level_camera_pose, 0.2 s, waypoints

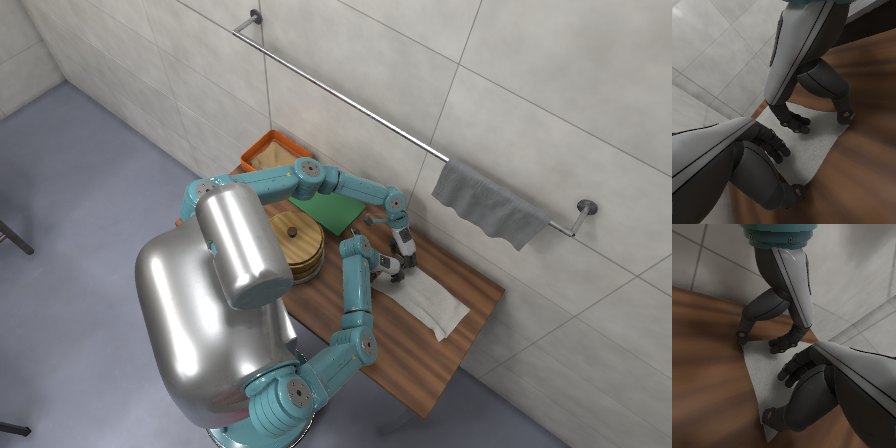R 228 1337 587, 2 100 0, 100 -2 -8, 44, tips 15 18 125, 21 76 126, 4 76 126. L 281 1337 652, 0 100 -1, -57 1 82, 43, tips 15 -18 124, 21 -76 125, 4 -76 125. Base. Camera 1372, 5 87 50, 100 -6 0
R557834397502600500600498492044t500500500i500500500m500500500 L570834413500600499443501582043t500500500i500500500m500500500 B500500500

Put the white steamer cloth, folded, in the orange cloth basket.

R557835397502600500600498492043i500499500 L570835413501600499444501583043
